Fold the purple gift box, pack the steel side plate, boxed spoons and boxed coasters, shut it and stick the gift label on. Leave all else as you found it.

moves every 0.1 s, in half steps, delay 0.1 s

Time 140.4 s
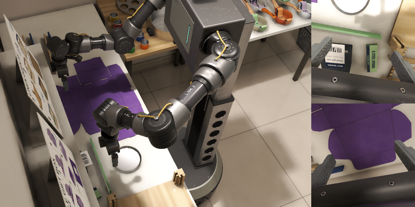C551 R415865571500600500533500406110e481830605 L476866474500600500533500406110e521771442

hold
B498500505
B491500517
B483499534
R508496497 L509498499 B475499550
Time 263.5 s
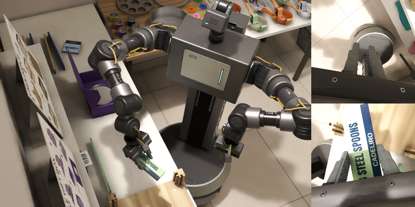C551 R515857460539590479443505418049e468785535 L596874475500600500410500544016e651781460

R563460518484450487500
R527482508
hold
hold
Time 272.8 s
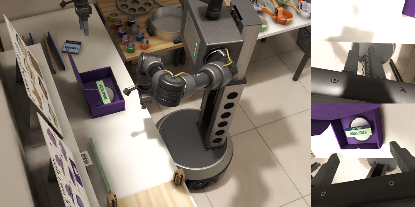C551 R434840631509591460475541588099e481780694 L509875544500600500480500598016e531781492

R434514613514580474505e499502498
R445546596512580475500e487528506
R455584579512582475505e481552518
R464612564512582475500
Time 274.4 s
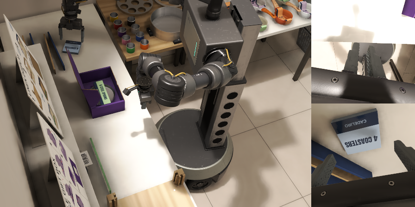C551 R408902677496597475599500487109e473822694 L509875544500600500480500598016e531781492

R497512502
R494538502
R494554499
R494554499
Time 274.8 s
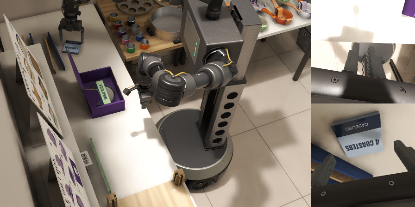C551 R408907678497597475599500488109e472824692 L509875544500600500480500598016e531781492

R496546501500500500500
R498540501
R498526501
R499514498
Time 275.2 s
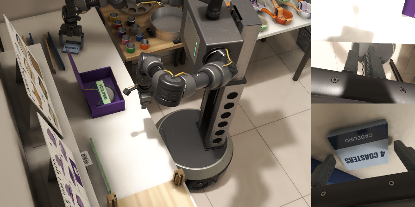C551 R407916678497597474599500488109e473832686 L509875544500600500480500598016e531781492

hold
hold
R500498500500500500464
hold
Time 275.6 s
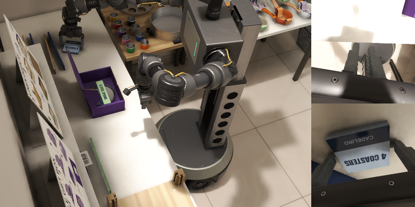C551 R407917677497597474599500488109e473834686 L509875544500600500480500598016e531781492

hold
hold
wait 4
R500486500
R500468500
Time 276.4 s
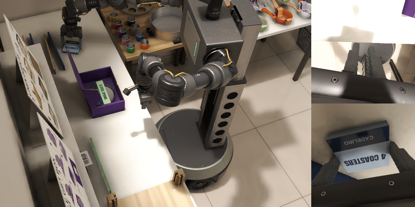C551 R407917677497597475599500488089e473834686 L509875544500600500480500598016e531781492

R502440499
R508418497
R518398488500496500500e504416563
R532392476500492500500e514412580
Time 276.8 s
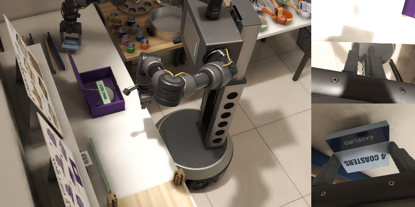C551 R407907677496597475599500487089e472826689 L509875544500600500480500598016e531781492

R549392462500488500500e520412586
R564404449500484500500e524416571
R580432433499484498500e524432556
R592458422499484498500
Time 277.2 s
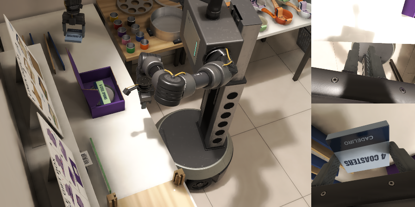C551 R415886670498597475600501495089e476808705 L509875544500600500480500598016e531781492

R597482415499484498500
R594494407499484498500
R584502396501484497500
R572502385501484497500
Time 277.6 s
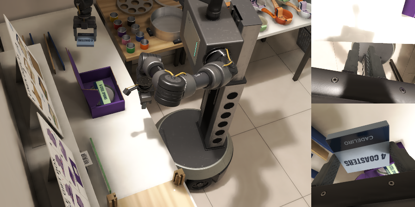C551 R434880654500597475600501506089e479804712 L509875544500600500480500598016e531781492

R559500374499484498500
R547500371499484498500e479494410
R541500368499484498500
R538500368499484498500
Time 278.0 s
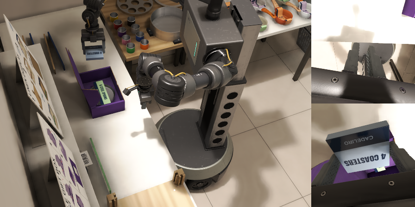C551 R446881630504597475599500517089e475804699 L509875544500600500480500598016e531781492

R537506370498484501500
R536516376498484501500
R532544391498484501500
R526568410500486500500
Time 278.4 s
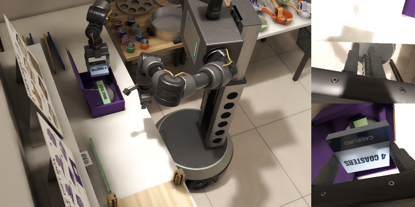C551 R453882603507597475596500528089e473805676 L509875544500600500480500598016e531781492

R514556447500490500500
R506524481
hold
R501498504
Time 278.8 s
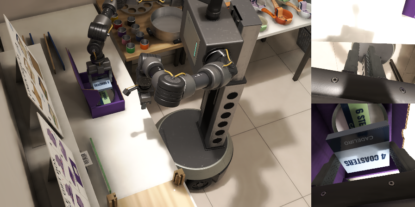C551 R456892591509597476594500535089e473811663 L509875543500600500480500598016e531781492

hold
hold
R499530498
R500558500e498532494
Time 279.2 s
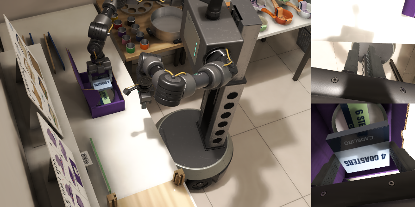C551 R456892591509597476594500535089e473811663 L509875544500600500480500598016e531781492

R501572502
R498558501
R500546500
R499528498498500501515
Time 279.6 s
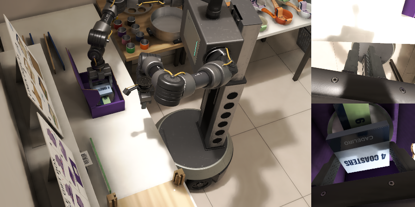C551 R456904591509597476594500535089e473818662 L509875544500600500480500598016e530781492

R502514499
hold
hold
hold
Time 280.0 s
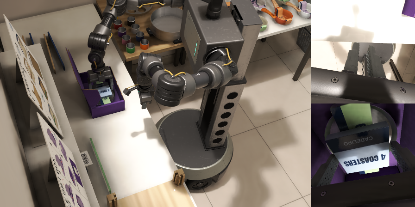C551 R456908591509597476594500535104e473821662 L509875544500600500480500598016e530781492

hold
hold
hold
R500474500 L454480514497502514512
R498446501 L407462530494502526524
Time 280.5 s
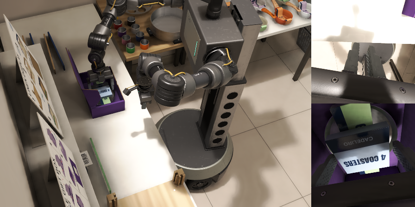C551 R456908591509597475594500535104e473821662 L509875544500600500480500598016e530781492

R498416504498494501500 L379450539492502534500
R496406508498482504494 L378450542490502536522e474470561
R490402510495460511500e504422517 L379448539492504537500e476470565
R486410512492440517492 L381448538492504537512
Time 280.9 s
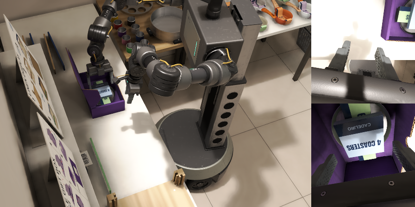C551 R456894591508596475592502539102e473812664 L488866550480598496481501598052e525776502

R481412515490428521500 L378446538492504537500
R481416518490424521495 L385452537492502534500
R479416519490424521500 L425470525494502523500
R481416518490424524496 L471488510
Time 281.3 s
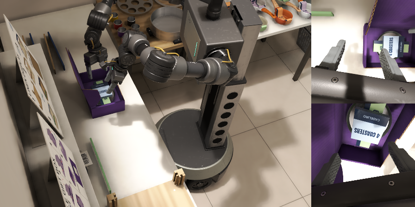C551 R452876594508596473563516576089e475797668 L465856558457590491483502599064e520772514

R481414515490424524500 L496496498501500504500
R481416515490424524495
R480414516490424524500e528430510
R479416519491424526495
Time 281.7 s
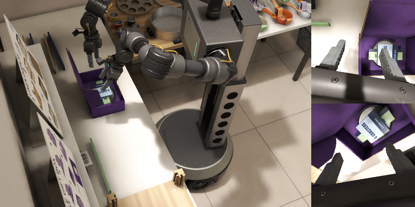C551 R449859598507595470513529595080e479784671 L461855559453588490483502599064e519772515

R477420523489424527500 L499500503
R474430525489424527496
R459458535492426527500
R443484548491424530495
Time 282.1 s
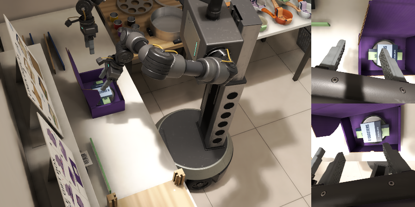C551 R444843602507594467458533585071e484772673 L461855559453588490483502599064e519772515

R435500557490424528500
R433502561490426528500
R436506558491426530500e488520508
R441514555491426530500e481532508
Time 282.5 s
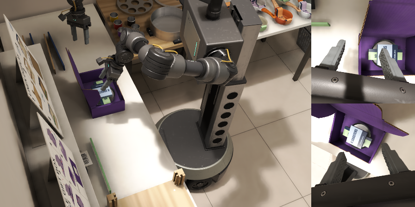C551 R432841613506593464416524548066e485770675 L461855559453588490483502599064e519772515

R448538545493426532500e475544510
R456558538491426533500e474550515
R464572532493426532500e474556515
R465568531493430532500e477552513
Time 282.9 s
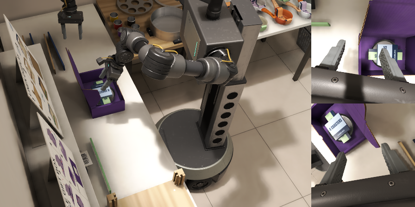C551 R421847622505592462400505498066e481778677 L461855559453588490483502599064e519772515

R478546520495454521500
hold
hold
hold
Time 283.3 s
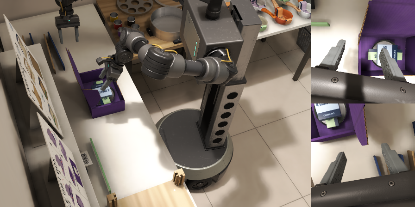C551 R416857627505591460406490466066e478785679 L461855559453588490483502599064e519772515

hold
hold
L498500504
hold
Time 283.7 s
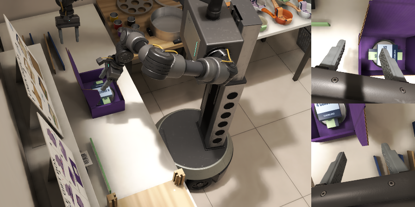C551 R416857627505591460406490466066e478785679 L461855559453588490483502599064e519772515

hold
hold
R503526486501496502483 L488526489498510501485
R502552474501494502468 L475550481497518499469
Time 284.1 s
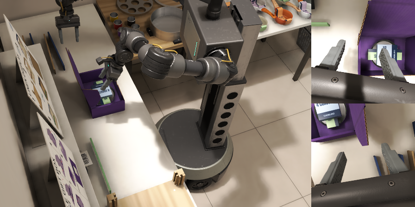C551 R416857627505591460406490466066e478785679 L461855559453588490483502599064e519772516

R501560470 L472558480499516498500
R504546478500498500460 L480546489500508500460
R536524500500500500466e498506540 L515536507500504500467e493514500
R562504520499500503464e505488579 L545524520500500500466
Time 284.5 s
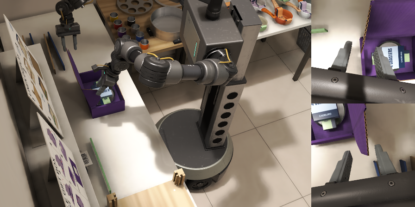C551 R417867621506592461407490463036e476791676 L456865556453588494493503600034e516780512

R553492524 L544512518
R525494512
L503502498500500500500
R497504495499506498500 L498504494
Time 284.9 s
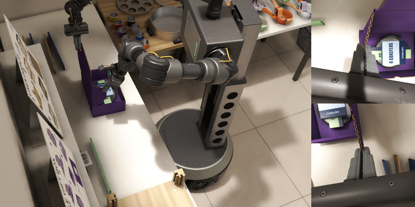C551 R426867625505592461407489464002e477789687 L462867560451587494493503600002e516780513

R513502501496538498500 L501502502502490496500
R532500505493574497500 L505500511503482493500
R545498506492594498500 L507500517502478496500
R545500498490598500500 L505502518502478496500
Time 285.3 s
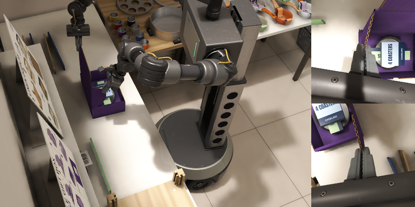C551 R428868624497592460401492488002e477790695 L462868559452588492487502599002e515780515

R543502485488600501500 L502502513503478498500
R541502475487600502500e500500500 L501504509503480498500
R539502468487600502500e495484457 L501502509504480499500
R537502465487596502500 L502502511503478501500
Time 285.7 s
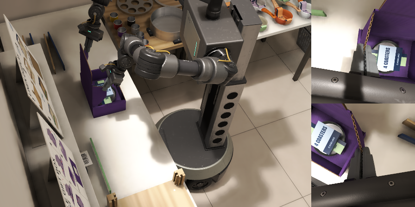C551 R438869623471590466417494555002e478792702 L462869562454587485472501596002e512779522

R532504461488590503500 L503504512502480503500e494488541
R528508464487580509500 L506508513501482509500e497480548
R532516473483554521500 L519518514496488519500e491488562
R539526486483526531500e500498432 L531528517491494530500e485496588
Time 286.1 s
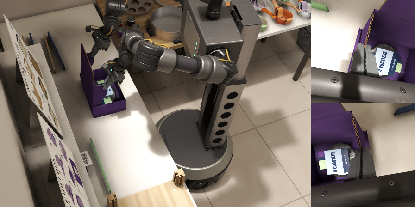C551 R444869616452586483466500594002e477788684 L463869564452585479458499591002e511777531

R539534500484506537500e503498440 L535534520488500535500e484504618
R536532510488496535500e506496431 L534536518488504532500e489512636
R527530518493488529500e508498444 L530532511488510525500e495518627
R519524521500486522500 L523526506490514517500e498524600
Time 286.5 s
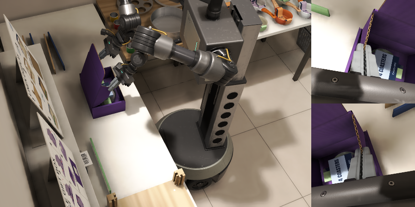C551 R451875616430569480477505597002e477788671 L469875567434569470455496589002e508777554

R510514515502490511500 L515518504493512507500
R503508508502496503500
L504506502
hold
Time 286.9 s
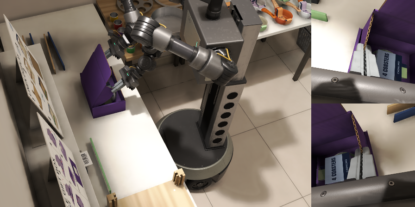C551 R454878618424560475470503595002e477789665 L472877567426560470461498592002e508781569

hold
L500500500500500500500
hold
hold
hold
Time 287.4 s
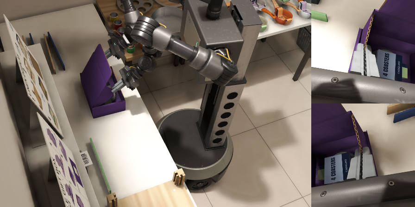C551 R454878619424560475470502595002e477789665 L472877567426560470461498592002e508781569

hold
hold
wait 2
L500500500500500500513
hold
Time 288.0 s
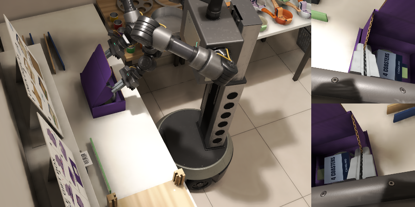C551 R454878619425561475470502595002e477789665 L472877567426560470461498592002e508781569

hold
hold
L504496502503500498500
L525478512509498492500
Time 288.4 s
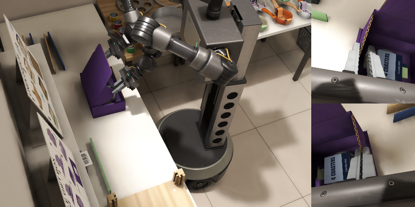C551 R454878619425561475470502595002e477789665 L472877567426560470461498592015e508781569

L544456521515494487511
L549428525533486485500
L539410524549476483523
L522400521561466483500
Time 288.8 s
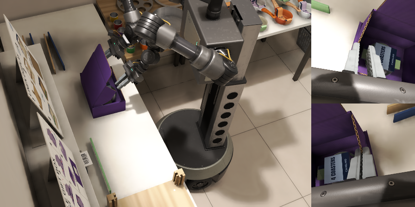C551 R454878619425561475470502595002e477789665 L479869570432569474457490590022e513769562

L505402521562456481515e569428360
L483408524565446482500e559456384
R500502500 L463414528564438480514e543478410
L444426531560432478500
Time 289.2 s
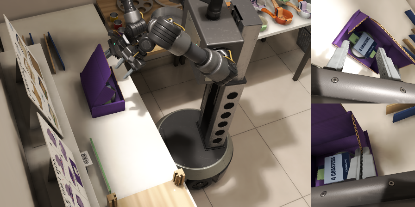C551 R453878619424561475471502596002e477789665 L481850575446583489431464563051e525754536

L429438534555428477514
L421454540547428477500
L417472542541430479500
L422500541532442483500
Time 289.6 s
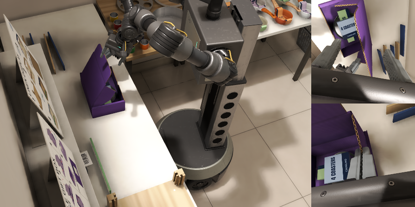C551 R453878619424561475471502596002e478789665 L468837582462593501408462507079e525756531

L427524538524454486500
L433544536518466488500
L443552534513472491500
L476540526506484498500
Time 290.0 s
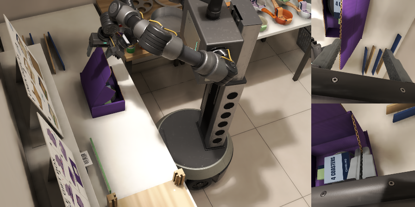C551 R453878619424561475470502596002e477789665 L453840590473596507408476468079e515766540

L512524518499494506500e498504504
L531518513495498511500e506492491
L534522511496498512500e503496491
L528528510496498512500e500502493
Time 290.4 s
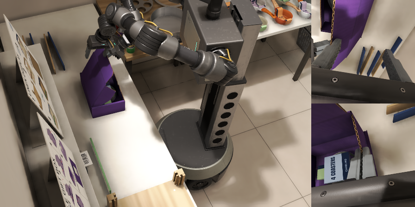C551 R454878619424560475470502595002e477789665 L452847594470595506411475461078e513769544

L526532509495500511500
L520536508493500512500
L513538505493498512500
L508538504495498513500
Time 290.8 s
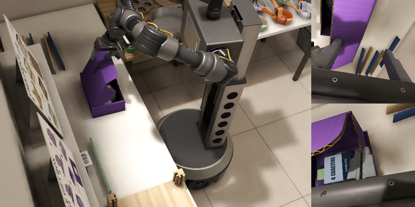C551 R454878619424560475470502595002e477789664 L457852596462592503415466460079e513770543

L502534503496498512500
L500522500496500508500
hold
hold
